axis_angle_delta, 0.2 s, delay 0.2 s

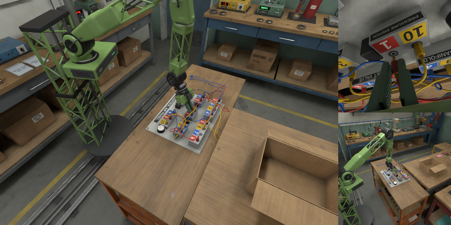R 776 -166 67, 46 -29 -84, 53 85 -1, 13. Base. Camera 768 -945 883, -12 67 -73, 99 17 0

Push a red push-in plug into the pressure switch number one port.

position: 0.1 0.0 -1.8; gripper: 0.0
base: 0.0 0.0 0.0
